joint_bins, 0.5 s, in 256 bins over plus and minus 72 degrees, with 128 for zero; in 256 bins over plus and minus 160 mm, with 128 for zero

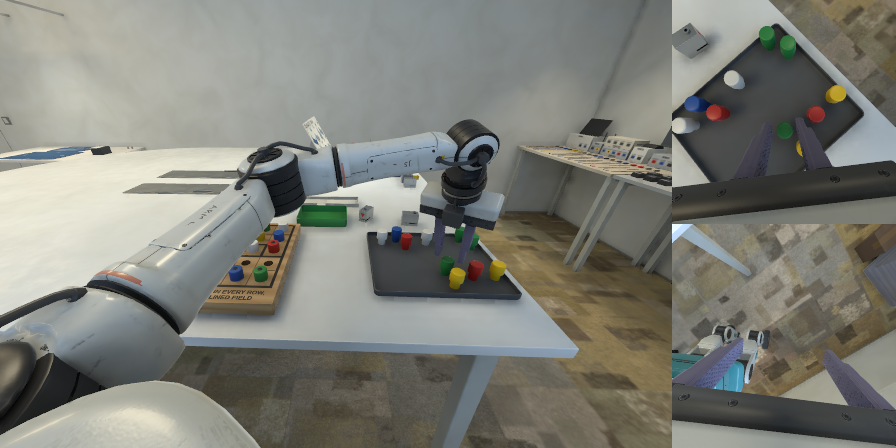R joints 2 139 25 95 -36 104 -158, 327 -339 275, 0 0 -100, 0 -100 0, 128. L joints 102 30 -90 72 -97 86 50, 641 207 63, 34 5 -94, 15 -99 0, 38. Torso joints 378. Base. Head 45 28. Camera 135 64 375, 63 62 -46, 70 -71 0

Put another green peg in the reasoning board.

128 128 128 128 128 128 128 255 125 129 127 130 126 125 130 34 128 128 128 128 128 128
